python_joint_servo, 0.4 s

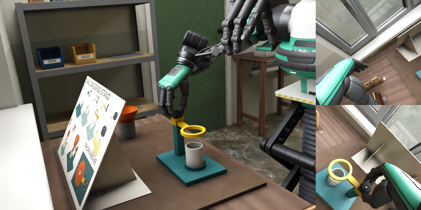R joints 48 51 -41 128 42 -87 46, 475 -152 168, 0 0 -100, 99 15 0, 23, tips 14 27 124, 24 66 126, 6 65 125, -10 40 62, -21 40 56. L joints 107 52 -66 114 75 -97 57, 491 160 384, 0 0 -100, -100 0 0, 96, tips 15 12 123, 21 -106 124, 4 -106 125, -13 -107 122, -28 -104 102. Torso joints 232. Camera 899 564 445, -43 -85 -29, -88 47 -8
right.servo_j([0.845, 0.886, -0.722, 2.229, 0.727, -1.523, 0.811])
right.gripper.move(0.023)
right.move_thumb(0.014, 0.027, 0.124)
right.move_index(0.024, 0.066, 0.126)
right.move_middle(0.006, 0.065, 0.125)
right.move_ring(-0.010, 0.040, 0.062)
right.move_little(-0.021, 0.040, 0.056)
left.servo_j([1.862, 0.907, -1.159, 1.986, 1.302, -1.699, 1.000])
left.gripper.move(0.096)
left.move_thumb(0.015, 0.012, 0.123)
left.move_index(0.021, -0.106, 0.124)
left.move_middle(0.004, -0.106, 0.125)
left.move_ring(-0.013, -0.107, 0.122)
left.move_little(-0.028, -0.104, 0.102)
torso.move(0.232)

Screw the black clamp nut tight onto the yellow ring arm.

right.servo_j([0.936, 0.670, -0.847, 2.176, 0.436, -1.984, 1.375])
right.gripper.move(0.007)
right.move_thumb(0.020, 0.064, 0.108)
right.move_index(0.021, 0.046, 0.118)
right.move_middle(0.005, 0.046, 0.116)
right.move_ring(-0.010, 0.040, 0.058)
right.move_little(-0.021, 0.040, 0.053)
left.servo_j([1.865, 0.905, -1.158, 1.986, 1.303, -1.702, 1.001])
